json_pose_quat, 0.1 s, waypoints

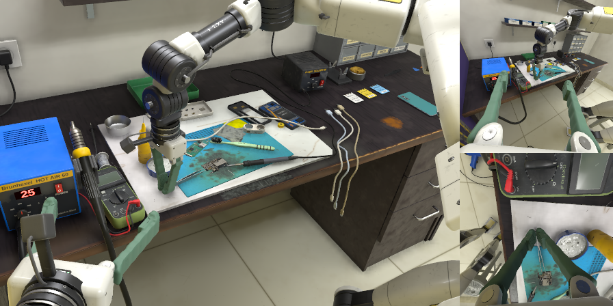R 643 -93 784, 0 0 -100, 85 -53 0, 1. L 578 295 1072, 21 -95 -21, -98 -21 -5, 124. Camera 330 668 1517, 17 -78 -60, -96 -27 8
{"right": {"position": [0.643, -0.093, 0.784], "rotation": [0.001, -0.873, -0.487, 0.001], "gripper": 0.001}, "left": {"position": [0.578, 0.295, 1.072], "rotation": [0.382, 0.595, -0.501, 0.500], "gripper": 0.124}}

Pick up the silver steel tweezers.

{"right": {"position": [0.642, -0.096, 0.805], "rotation": [0.001, -0.871, -0.491, 0.001], "gripper": 0.000}}
